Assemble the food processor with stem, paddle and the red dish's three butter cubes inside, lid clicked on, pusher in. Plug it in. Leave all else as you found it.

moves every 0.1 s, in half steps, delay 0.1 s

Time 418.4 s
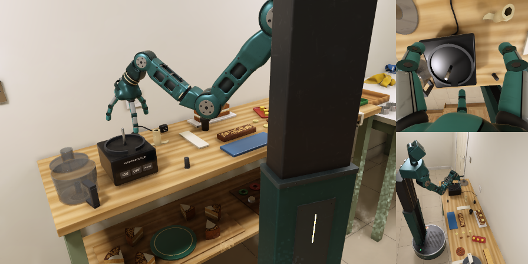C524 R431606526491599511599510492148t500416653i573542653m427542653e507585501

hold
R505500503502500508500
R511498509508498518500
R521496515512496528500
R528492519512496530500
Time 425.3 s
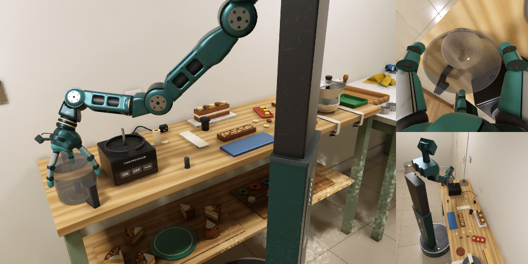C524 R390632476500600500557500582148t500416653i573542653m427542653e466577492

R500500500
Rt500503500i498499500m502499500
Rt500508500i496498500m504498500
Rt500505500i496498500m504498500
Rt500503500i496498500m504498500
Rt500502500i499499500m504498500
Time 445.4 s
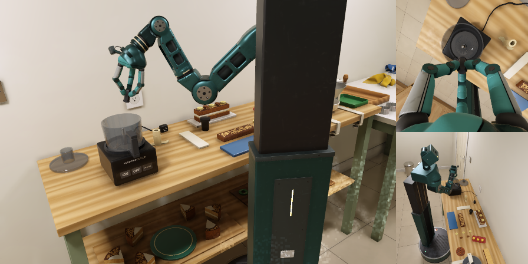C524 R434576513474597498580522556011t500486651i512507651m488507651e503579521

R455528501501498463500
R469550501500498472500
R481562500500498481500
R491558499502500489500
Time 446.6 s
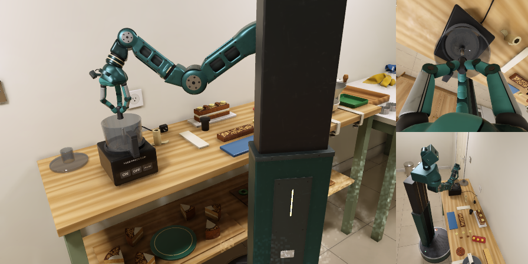C524 R425592513501600499581500558011t500486651i512507651m488507651e494570520

R501536498
R500534500
R502530501
R502528501
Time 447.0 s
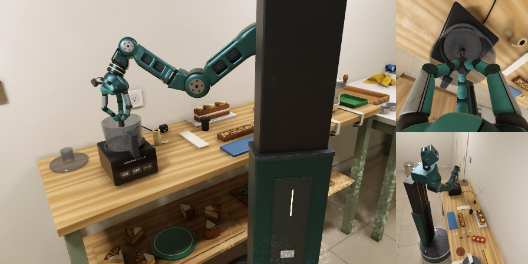C524 R425600513501600499581500558011t500486651i512507651m488507651e497573520

R500528500
R500524500
R500520500
R500512500
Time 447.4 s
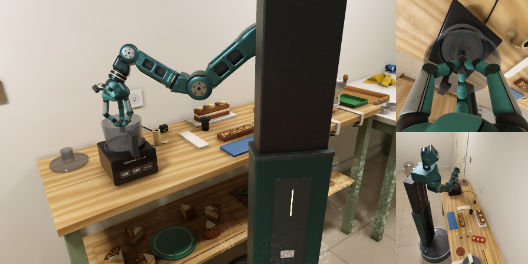C524 R425605513501600499581500558011t500486651i512507651m488507651e499575520

hold
hold
R500498500t500515492i481489488m519489488
R500496500t500501500i499500500m501500500
Rt500499500i501500500m499500500
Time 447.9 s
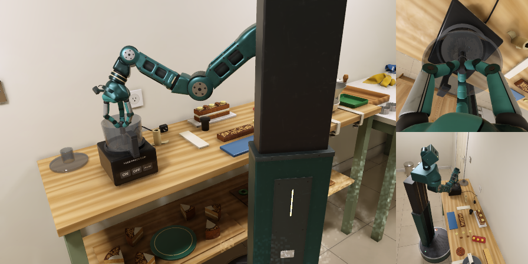C524 R425605513501600499581500558013t500485651i513508652m487507652e499575520

R500494500t500499500i501501500m499501500
R500486500t500499499i501501499m499501499
R500474500t500498499i501501499m499501499
R503454502501500503500t500492500i507504500m493504500
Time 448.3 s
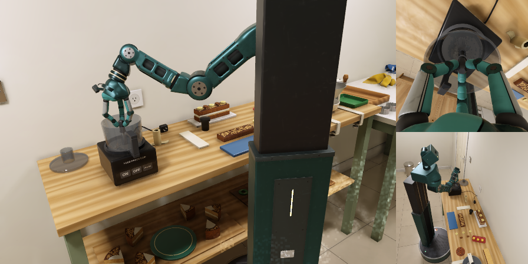C524 R425602513501600499581500558018t500483651i515509651m485509651e498574520

R509438505501500505500t500492501
R528442516502500517500i505503501
R549456531501502531500t500497501i503502501m496502501
R568476542502502536500t500493501i507504501m493504501
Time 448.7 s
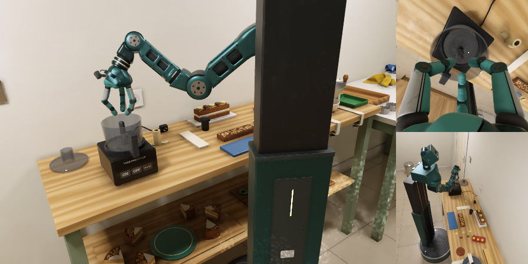C524 R428592515492600500581507558032t500475652i521512652m479512652e498575521

R576488549504502537500t500491500i508505500m492505500
R582502558506504534500i507504500m493504500
R581514567507504527500
R573528578509504517500
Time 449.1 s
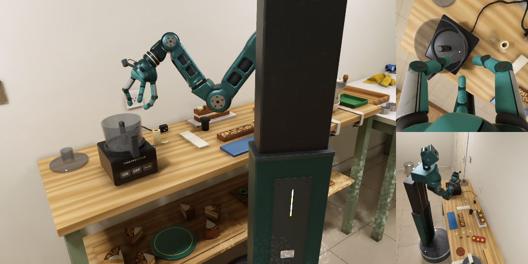C524 R443590526466594503578526557050t500467652i529517652m471517652e516589525

R559540586507506504500t500499500
R534552592507508492500
R510560594504506486500
R488562588500506477500
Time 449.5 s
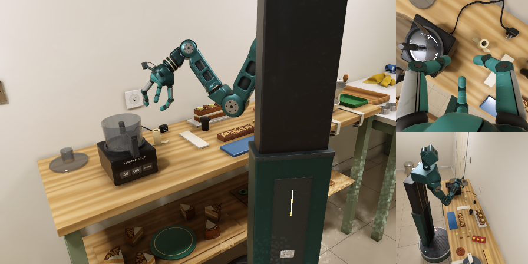C524 R453599545464593509580525555052t500466652i530517652m470517652e530596529

R475562583496504467500
R469560572492502463500
R471560562488502465500
R475562546489502471500
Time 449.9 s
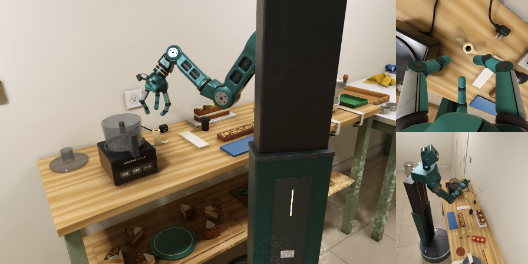C524 R449612561487599505585509552052t500466652i530517652m470517652e523591538

R483562532492502479500
R494552515495502488500
R498540503
R501522498
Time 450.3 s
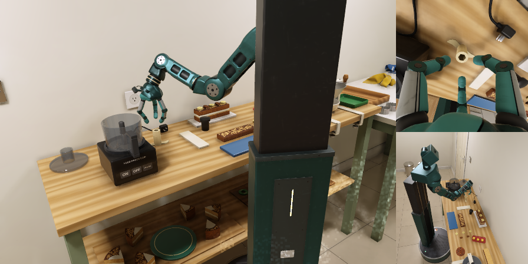C524 R446624567501600500586499551052t500466652i530517652m470517652e516584544

R501508498
hold
hold
R503516499t500501500i499499500m501499500
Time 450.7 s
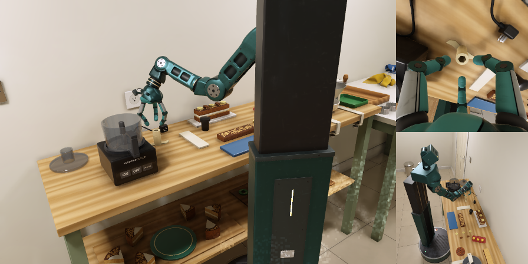C524 R446626567500600500586500551052t500466652i530517652m470517652e516585543

R503534499499500502500t500509497i489494496m511494496
R503546499t500502500i498499500m502499500
R503546499t500507498i491495497m509495497
R503542499t500498502i504502502m497502502
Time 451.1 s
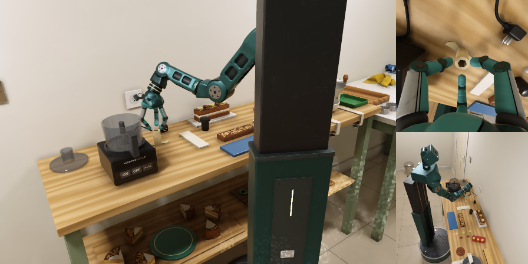C524 R446634566500600500586500551040t500471651i524514651m476514651e518586542

R500532500t500498501
R500518500m495503502
hold
hold
